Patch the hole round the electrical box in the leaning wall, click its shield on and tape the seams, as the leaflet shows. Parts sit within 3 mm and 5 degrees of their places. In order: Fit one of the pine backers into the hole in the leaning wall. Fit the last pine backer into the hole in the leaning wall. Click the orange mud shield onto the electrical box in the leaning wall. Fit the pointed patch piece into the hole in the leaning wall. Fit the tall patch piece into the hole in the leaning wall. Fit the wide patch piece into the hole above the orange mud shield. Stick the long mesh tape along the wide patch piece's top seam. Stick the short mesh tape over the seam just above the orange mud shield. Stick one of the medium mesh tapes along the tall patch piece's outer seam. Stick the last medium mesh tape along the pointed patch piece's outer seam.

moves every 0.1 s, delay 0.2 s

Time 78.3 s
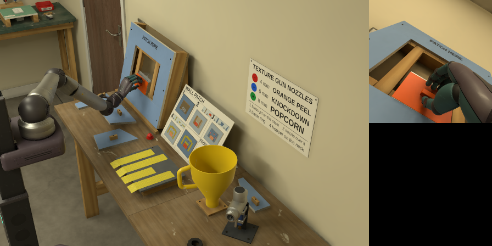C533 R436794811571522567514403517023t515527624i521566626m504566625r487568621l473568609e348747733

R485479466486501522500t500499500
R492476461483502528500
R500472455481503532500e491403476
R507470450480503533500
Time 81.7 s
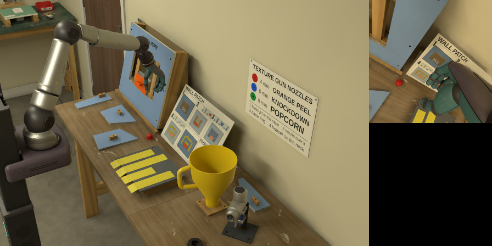C533 R466759723474596487585529543029t515524624i521569625m504569625r487569621l472571609e391669665

B500433500
B500430500
B500427500
B500425499
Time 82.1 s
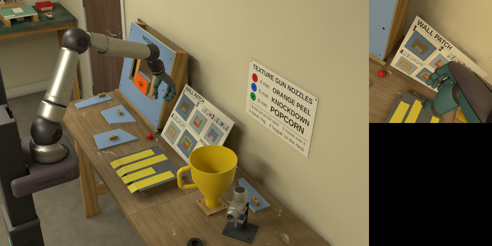C533 R478759703474596487585529543029t515524624i521569625m504569625r487569621l472571609e405669641

B500423499
B500422499
B500422500
B500422500
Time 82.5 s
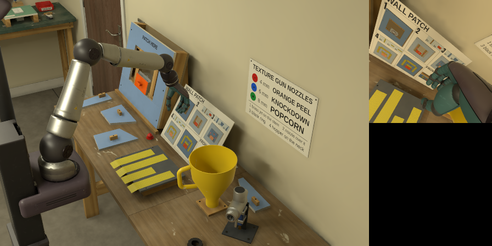C533 R493759675474596487586529543029t515524624i521569625m504569625r487569621l472571609e420670614

B500423500
B500425500
B500428499
B500430499
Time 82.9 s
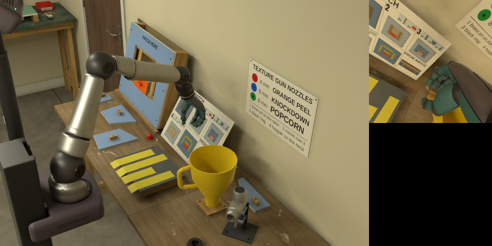C533 R509759648474596487586529543029t515524624i521569625m504569625r487569621l472571609e436670587

B500433499
B500437500
B500443500
B500448500
